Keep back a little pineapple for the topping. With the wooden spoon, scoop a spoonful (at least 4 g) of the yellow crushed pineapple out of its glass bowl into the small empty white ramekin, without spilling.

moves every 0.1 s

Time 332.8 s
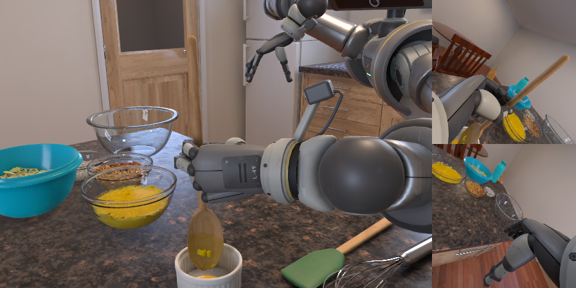C519 R532543502500600500401500513081t513490603i518589604m503590605r489590602l476588586e548497578 L492544367465515592593499535005t513471604i520454605m505454605r492467550l483468546e595553375

hold
hold
hold
hold
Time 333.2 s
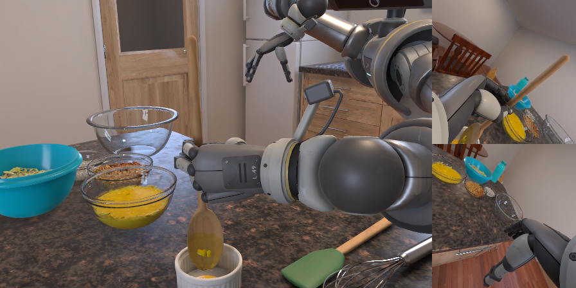C519 R532543502500600500401500513081t513490603i518589604m503590605r489590602l476588586e548497578 L492544367465515592593499535005t513471604i520454605m505454605r492467550l483468546e595553375

hold
hold
hold
hold
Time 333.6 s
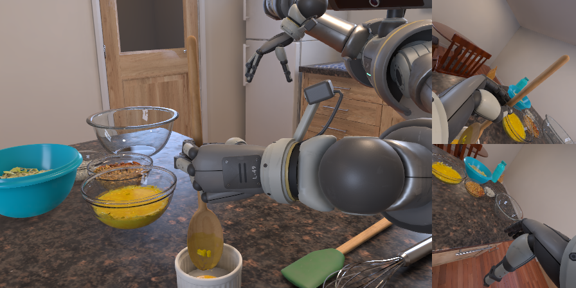C519 R532543502500600500401500513081t513490603i518589604m503590605r489590602l476588586e548497578 L492544367465515592593499535005t513471604i520454605m505454605r492467550l483468546e595553375

hold
hold
hold
hold
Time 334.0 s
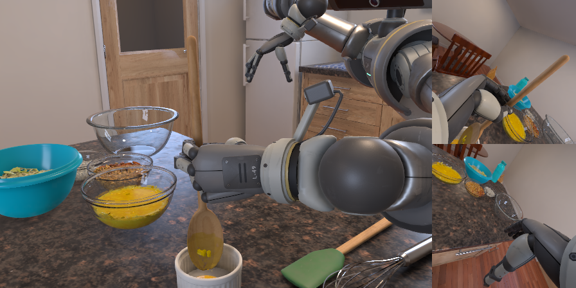C519 R532543502500600500401500513081t513490603i518589604m503590605r489590602l476588586e548497578 L492544367465515592593499535005t513471604i520454605m505454605r492467550l483468546e595553375

hold
hold
hold
hold
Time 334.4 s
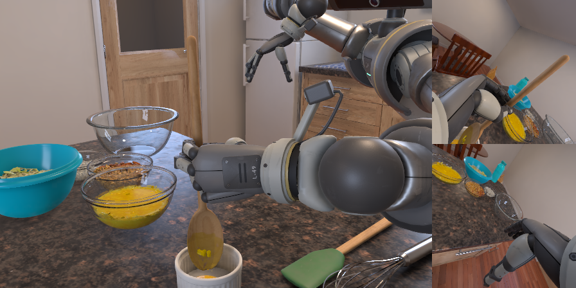C519 R532543502500600500401500513081t513490603i518589604m503590605r489590602l476588586e548497578 L492544367465515592593499535005t513471604i520454605m505454605r492467550l483468546e595553375

hold
hold
hold
hold
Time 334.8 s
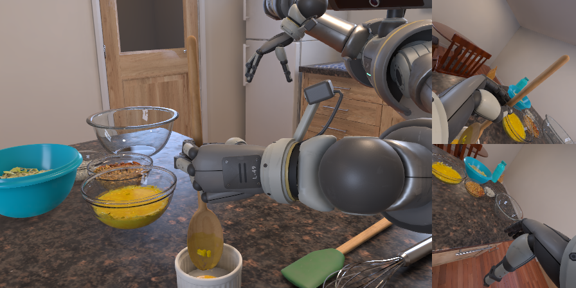C519 R532543502500600500401500513081t513490603i518589604m503590605r489590602l476588586e548497578 L492544367465515592593499535005t513471604i520454605m505454605r492467550l483468546e595553375

hold
hold
hold
hold
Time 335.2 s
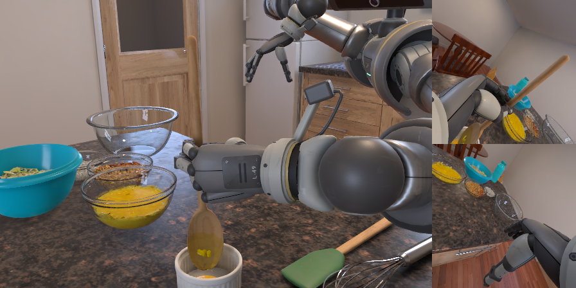C519 R532543502500600500401500513081t513490603i518589604m503590605r489590602l476588586e548497578 L492544367465515592593499535005t513471604i520454605m505454605r492467550l483468546e595553375

hold
hold
hold
hold
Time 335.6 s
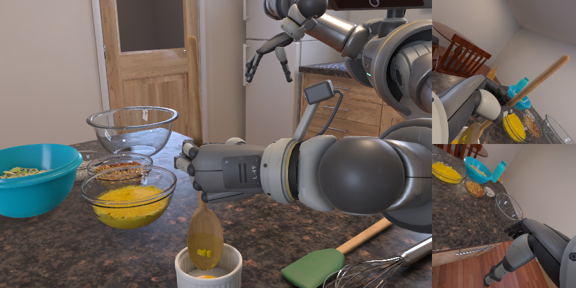C519 R532543502500600500401500513081t513490603i518589604m503590605r489590602l476588586e548497578 L492544367465515592593499535005t513471604i520454605m505454605r492467550l483468546e595553375

hold
hold
hold
L499499503497500499500
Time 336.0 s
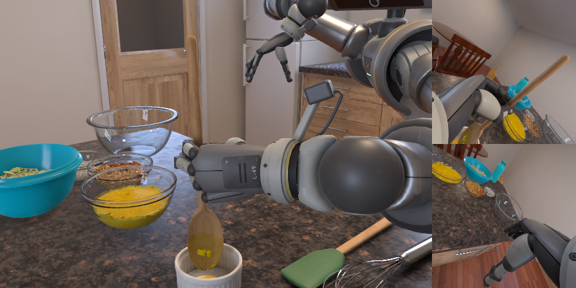C519 R532543502500600500401500513081t513490603i518589604m503590605r489590602l476588586e548497578 L492544367465515592593499535005t513471604i520454605m505454605r492467550l483468546e595553375

L497498508494501499500
L496495514490502498500
L494495519486502496500
L493496522483502495500
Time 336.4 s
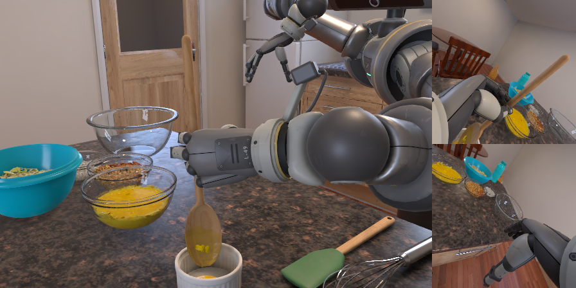C519 R532543502500600500401500513081t513490603i518589604m503590605r489590602l476588586e548497578 L491543372468530590594500534005t513471604i520454605m505454605r492467550l483468546e595549375

L494498523482502495500
L494500523482501494500
L494504522483501494500
L495506521483502494500
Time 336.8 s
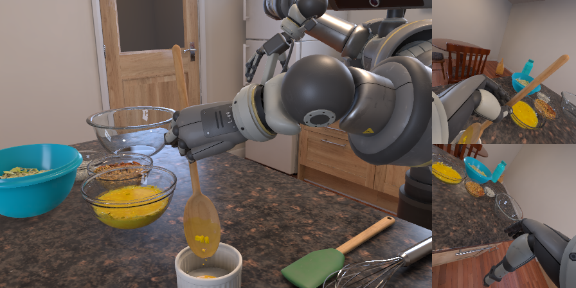C519 R532543502500600500401500513081t513490603i518589604m503590605r489590602l476588586e548497578 L488544382474555579595501531005t513471604i520454605m505454605r492467550l483468546e594544374

L496508520482502494500
L496509520482502494500
L496511519483502494500
L495512518483502494500
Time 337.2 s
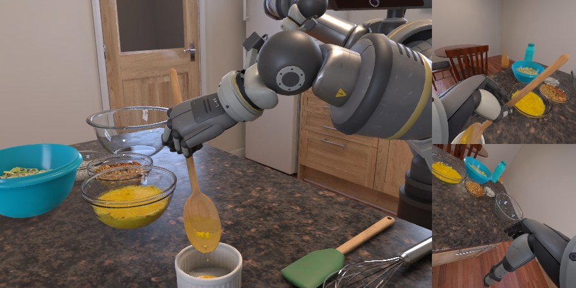C519 R532543502500600500401500513081t513490603i518589604m503590605r489590602l476588586e548497578 L486549390482576562596500528005t513471604i520454605m505454605r492467550l483468546e592539373

L496513517482501494500
L496514516482501494500
L497515514483501494500
L497516512483501493500
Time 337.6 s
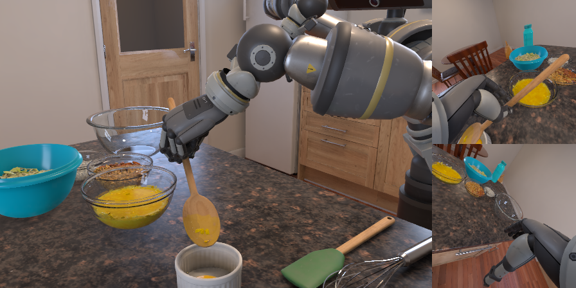C519 R532543502500600500401500513081t513490603i518589604m503590605r489590602l476588586e548497578 L485556396490591540596498527005t513471604i520454605m505454605r492467550l483468546e588533374

L497517511483501493500
L497517512483501494500
L498517513484501494500
L499514520487501496500
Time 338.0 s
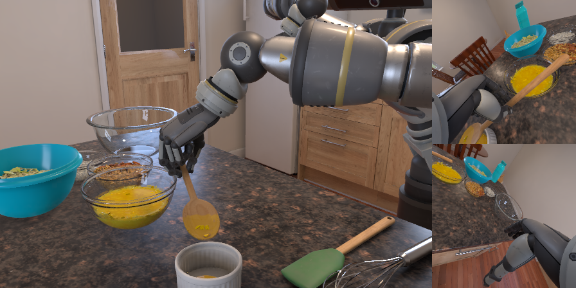C519 R532543502500600500401500513081t513490603i518589604m503590605r489590602l476588586e548497578 L484563400500599516596496526005t513471604i520454605m505454605r492467550l483468546e582525376

L500512529490501498500
L501510539493502499500
L501509546495503500500
L501508548497503501500e480484513
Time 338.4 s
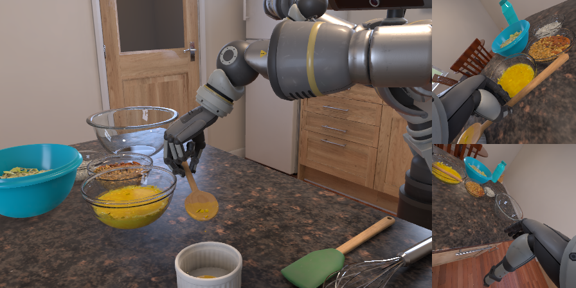C519 R532543502500600500401500513081t513490603i518589604m503590605r489590602l476588586e548497578 L484568416502600504597497524005t513471604i520454605m505454605r492467550l483468546e575517380

L502508548497503501500e477484515
L502508548497503501500e474483518
L502508548498503501500
L502512547498502501500
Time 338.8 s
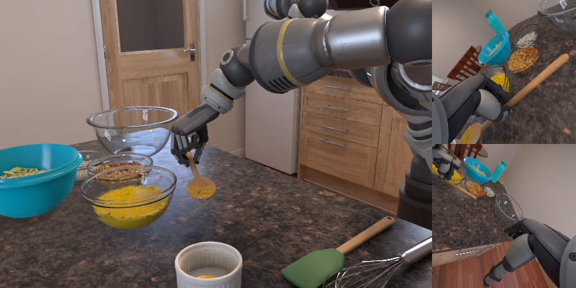C519 R532543502500600500401500513081t513490603i518589604m503590605r489590602l476588586e548497578 L485572437501600499598499520005t513471604i520454605m505454605r492467550l483468546e564509387

L502515546499502501500
L502517546500503500500
L502517544500503500500
L502518540500503500500
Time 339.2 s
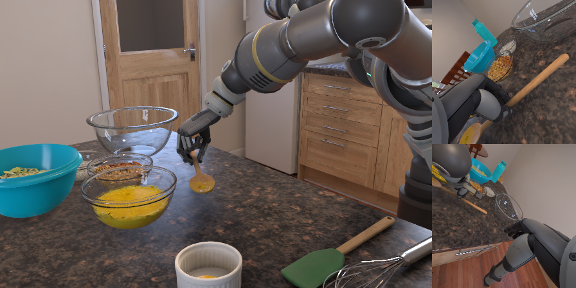C519 R532543502500600500401500513081t513490603i518589604m503590605r489590602l476588586e548497578 L486579456500600498599500516005t513471604i520454605m505454605r492467550l483468546e551505400

L501517535
L501515526501501500500e482507518
L500514519501501500500
L500514514501501500500
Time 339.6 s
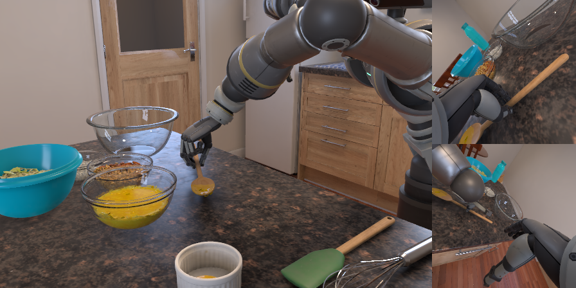C519 R532542502500600500401500513081t513490603i518589604m503590605r489590602l476588586e548496578 L487586469500600499599500514004t513471604i520454605m505454605r492467550l483468546e542507408

L500512512
L500509508501500500500
L500505505
L500502502
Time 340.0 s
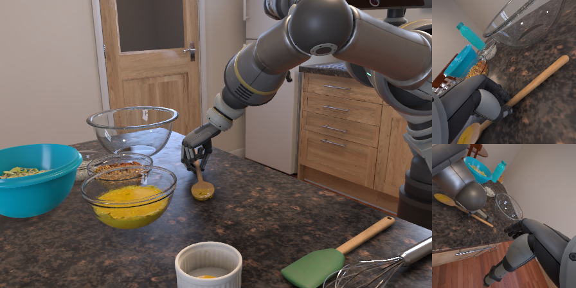C519 R532543502500600500401500513081t513490603i518589604m503590605r489590602l476588586e548497578 L486590473500600500599500513004t513471604i520454605m505454605r492467550l483468546e539508412

hold
hold
hold
L500499500t504475489i497513494m499513493l499500500
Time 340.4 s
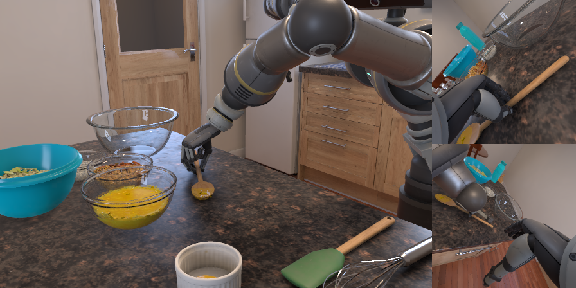C519 R532543502500600500401500513081t513490603i518589604m503590605r489590602l476588586e548496578 L486590473500600500599500513004t513471604i520454606m505454605r492467550l483468546e539509412

Lt500498500i500501500m500501500l499500500
L500499500t500501500i500499500m500499500l501500500
L500499500l501500500
L500499500t500500499i500499499m500499499
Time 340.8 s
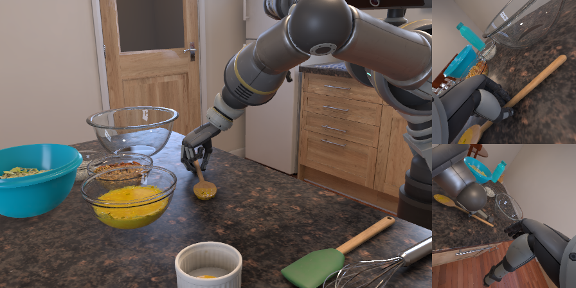C519 R532543502500600500401500513081t513490603i518589604m503590605r489590602l476588586e548497578 L486590473500600500599500513009t513474604i520452606m505452606r492467550l483468546e539508412

L500498500m500499500
L500496500t500503500i500496500m500496500
L500493500t500506500i500491500m500492500r500500502l500500501
L500486500t500509500i500489500m500489500r500500503
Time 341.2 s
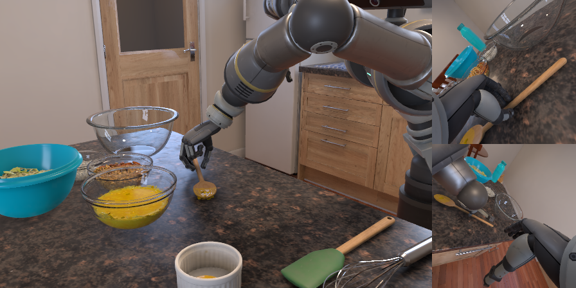C519 R532543502500600500401500513081t513490603i518589604m503590605r489590602l476588586e548497578 L486588473500600500599500513015t513476604i520448605m505448605r492467550l483468546e540507412

L501477499t500510500i500489500m500488500r500500503l500499503
L502469497t500510500i500489500m500489500r500499503
L504463495t500510500i500489500m500489500r500500503
L505458493t500509501i500490500m500491500l500500501
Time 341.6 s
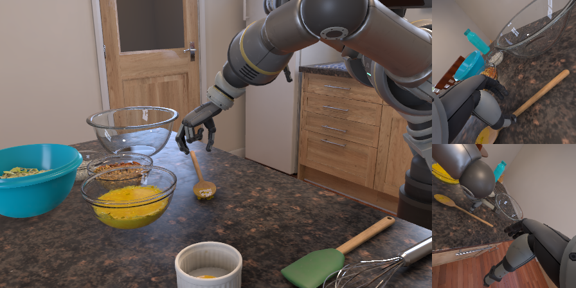C519 R532543502500600500401500513081t513490603i518589604m503590605r489590602l476588586e548496578 L487576472500600500599500513041t513488604i520434605m505434606r492466554l482467549e544501409

L507457490t500505500i500494500l500500501
L507464490l500500501
L506474492
L503487496m500499500
